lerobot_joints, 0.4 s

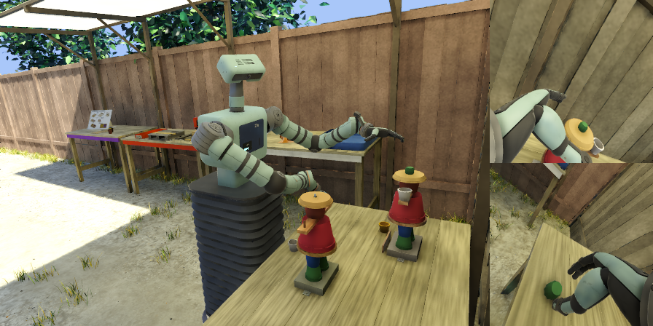R joints 59 -11 -88 67 41 -57 62, 295 253 49, 0 0 -100, 50 87 0, 48, tips 13 9 105, 18 70 105, 4 70 105. L joints 30 49 -6 107 76 -47 88, 575 223 411, 33 -91 -26, -94 -34 0, 81, tips 13 28 93, 17 -105 96, 3 -106 94. Torso joints 289. Base. Camera 846 -1110 728, -56 78 -28, 82 56 -8
{"right_j1.pos": 58.9, "right_j2.pos": -11.0, "right_j3.pos": -87.6, "right_j4.pos": 67.0, "right_j5.pos": 40.9, "right_j6.pos": -57.1, "right_j7.pos": 62.1, "right_grip.pos": 59, "right_thumb_x.pos": 12.8, "right_thumb_y.pos": 9.4, "right_thumb_z.pos": 104.6, "right_index_x.pos": 17.6, "right_index_y.pos": 69.6, "right_index_z.pos": 105.3, "right_middle_x.pos": 3.7, "right_middle_y.pos": 69.8, "right_middle_z.pos": 105.0, "left_j1.pos": 29.5, "left_j2.pos": 48.9, "left_j3.pos": -5.9, "left_j4.pos": 106.8, "left_j5.pos": 76.1, "left_j6.pos": -47.3, "left_j7.pos": 87.7, "left_grip.pos": 100, "left_thumb_x.pos": 12.8, "left_thumb_y.pos": 27.5, "left_thumb_z.pos": 93.0, "left_index_x.pos": 17.4, "left_index_y.pos": -105.5, "left_index_z.pos": 95.6, "left_middle_x.pos": 3.4, "left_middle_y.pos": -106.3, "left_middle_z.pos": 94.2, "t1.pos": 289.4, "forward.pos": 0.0, "left.pos": 0.0, "turn_left.pos": 0.0}

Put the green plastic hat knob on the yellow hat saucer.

{"right_j1.pos": 57.2, "right_j2.pos": -13.8, "right_j3.pos": -91.0, "right_j4.pos": 60.2, "right_j5.pos": 37.6, "right_j6.pos": -51.5, "right_j7.pos": 62.0, "right_grip.pos": 59, "right_thumb_x.pos": 12.9, "right_thumb_y.pos": 9.2, "right_thumb_z.pos": 104.6, "right_index_x.pos": 17.6, "right_index_y.pos": 69.8, "right_index_z.pos": 105.3, "right_middle_x.pos": 3.7, "right_middle_y.pos": 70.2, "right_middle_z.pos": 105.1, "left_j1.pos": 29.6, "left_j2.pos": 48.9, "left_j3.pos": -5.9, "left_j4.pos": 106.8, "left_j5.pos": 76.1, "left_j6.pos": -47.4, "left_j7.pos": 87.8, "left_grip.pos": 100, "left_thumb_x.pos": 13.1, "left_thumb_y.pos": 27.4, "left_thumb_z.pos": 93.0, "left_index_x.pos": 18.0, "left_index_y.pos": -107.9, "left_index_z.pos": 92.3, "left_middle_x.pos": 3.5, "left_middle_y.pos": -106.6, "left_middle_z.pos": 93.9, "t1.pos": 289.2, "forward.pos": 0.0, "left.pos": 0.0, "turn_left.pos": 0.0}
